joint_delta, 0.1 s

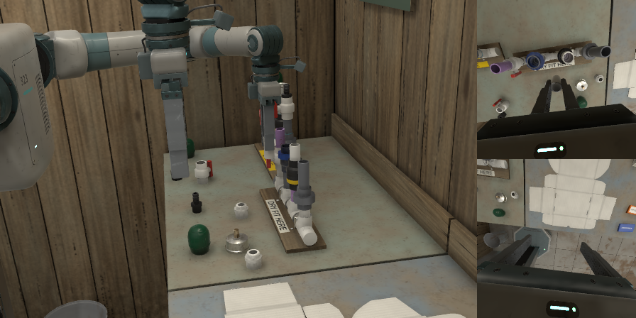R joints -16 134 26 129 127 -68 49, 417 -314 397, 0 0 -100, 0 -100 0, 128. L joints 86 35 -82 97 88 -96 63, 630 181 222, -2 0 -100, 3 -100 0, 25. Torso joints 761. Base. Camera 440 -1114 682, 8 93 -36, 99 -11 -6

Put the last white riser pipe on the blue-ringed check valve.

R502500501498503497498500 L535506496392513487389490 T498 B500500500
